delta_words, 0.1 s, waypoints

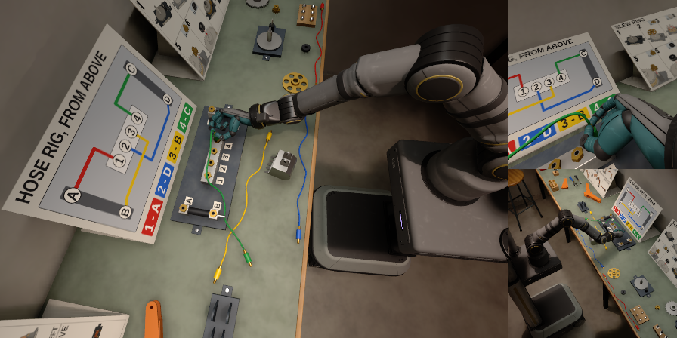R -101 588 340, -67 43 -60, -67 -1 74, 0, tips 16 31 90, 16 44 91, 5 37 53. Base. Camera 1476, 1 92 38, 100 -1 0

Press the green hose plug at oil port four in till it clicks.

R right 1 down 9 near 1 tipright 1 open 1t499506498i501494497m500500500 B500500500
